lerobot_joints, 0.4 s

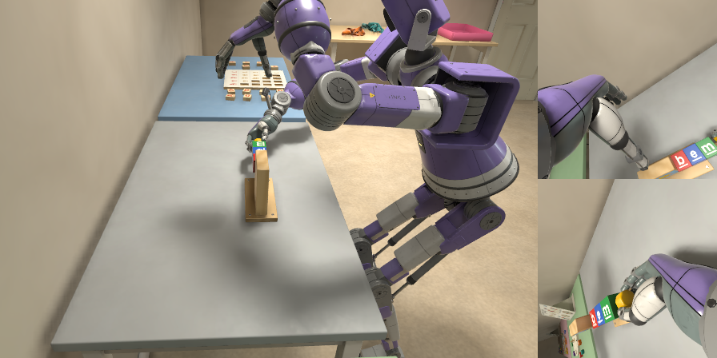R joints 66 64 -56 104 124 -28 60, 508 -122 111, -1 100 1, 72 2 -70, 23, tips 14 30 123, 24 68 125, 6 67 125, -10 40 61. L joints 123 15 -51 93 54 -115 58, 555 23 381, 0 0 -100, -100 0 0, 96, tips 15 12 123, 21 -106 124, 4 -106 125, -13 -107 122. Torso joints 361. Base. Camera 566 954 655, -7 -84 -53, -100 6 4
{"right_j1.pos": 66.1, "right_j2.pos": 63.6, "right_j3.pos": -56.3, "right_j4.pos": 104.0, "right_j5.pos": 124.0, "right_j6.pos": -28.0, "right_j7.pos": 60.1, "right_grip.pos": 24, "right_thumb_x.pos": 13.8, "right_thumb_y.pos": 29.6, "right_thumb_z.pos": 123.3, "right_index_x.pos": 23.9, "right_index_y.pos": 68.0, "right_index_z.pos": 124.7, "right_middle_x.pos": 6.3, "right_middle_y.pos": 67.2, "right_middle_z.pos": 124.8, "right_ring_x.pos": -10.0, "right_ring_y.pos": 40.4, "right_ring_z.pos": 60.9, "left_j1.pos": 123.5, "left_j2.pos": 15.1, "left_j3.pos": -51.3, "left_j4.pos": 92.8, "left_j5.pos": 54.0, "left_j6.pos": -115.1, "left_j7.pos": 57.6, "left_grip.pos": 100, "left_thumb_x.pos": 15.0, "left_thumb_y.pos": 12.0, "left_thumb_z.pos": 123.1, "left_index_x.pos": 21.1, "left_index_y.pos": -105.7, "left_index_z.pos": 124.2, "left_middle_x.pos": 4.0, "left_middle_y.pos": -106.2, "left_middle_z.pos": 125.3, "left_ring_x.pos": -12.5, "left_ring_y.pos": -106.9, "left_ring_z.pos": 121.5, "t1.pos": 360.5, "forward.pos": 0.0, "left.pos": 0.0, "turn_left.pos": 0.0}

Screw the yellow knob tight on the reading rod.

{"right_j1.pos": 88.0, "right_j2.pos": 57.8, "right_j3.pos": -70.5, "right_j4.pos": 90.6, "right_j5.pos": 125.8, "right_j6.pos": -60.8, "right_j7.pos": 103.7, "right_grip.pos": 8, "right_thumb_x.pos": 17.7, "right_thumb_y.pos": 49.4, "right_thumb_z.pos": 117.6, "right_index_x.pos": 22.4, "right_index_y.pos": 58.6, "right_index_z.pos": 122.7, "right_middle_x.pos": 5.4, "right_middle_y.pos": 57.8, "right_middle_z.pos": 121.7, "right_ring_x.pos": -10.0, "right_ring_y.pos": 41.4, "right_ring_z.pos": 57.9, "left_j1.pos": 123.4, "left_j2.pos": 15.0, "left_j3.pos": -51.3, "left_j4.pos": 92.8, "left_j5.pos": 53.9, "left_j6.pos": -115.0, "left_j7.pos": 57.6, "left_grip.pos": 100, "left_thumb_x.pos": 15.0, "left_thumb_y.pos": 12.0, "left_thumb_z.pos": 123.1, "left_index_x.pos": 21.1, "left_index_y.pos": -105.7, "left_index_z.pos": 124.2, "left_middle_x.pos": 4.0, "left_middle_y.pos": -106.2, "left_middle_z.pos": 125.3, "left_ring_x.pos": -12.5, "left_ring_y.pos": -106.9, "left_ring_z.pos": 121.5, "t1.pos": 361.1, "forward.pos": 0.0, "left.pos": -0.1, "turn_left.pos": 0.0}
